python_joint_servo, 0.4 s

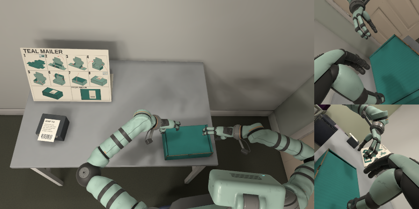R joints 50 71 -33 132 95 -44 9, 439 -93 941, 17 39 -91, 35 84 42, 58, tips 13 4 105, 18 74 105, 4 74 105. L joints 71 63 -45 109 126 -67 -13, 490 90 941, 3 -22 -98, -10 97 -22, 53, tips 13 -7 104, 18 -73 106, 3 -72 105. Torso joints 168. Base. Camera 92 288 1974, 46 -14 -88, -15 -99 7
right.servo_j([0.878, 1.248, -0.582, 2.303, 1.666, -0.772, 0.165])
right.gripper.move(0.058)
right.move_thumb(0.013, 0.004, 0.105)
right.move_index(0.018, 0.074, 0.105)
right.move_middle(0.004, 0.074, 0.105)
left.servo_j([1.232, 1.102, -0.793, 1.903, 2.197, -1.166, -0.228])
left.gripper.move(0.053)
left.move_thumb(0.013, -0.007, 0.104)
left.move_index(0.018, -0.073, 0.106)
left.move_middle(0.003, -0.072, 0.105)
torso.move(0.168)
base.move(0.000, 0.000, 0.000)

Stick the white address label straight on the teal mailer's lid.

right.servo_j([0.878, 1.247, -0.583, 2.301, 1.667, -0.773, 0.163])
right.move_middle(0.004, 0.075, 0.106)
left.servo_j([1.227, 1.124, -0.791, 1.919, 2.195, -1.162, -0.210])
left.move_index(0.018, -0.072, 0.106)
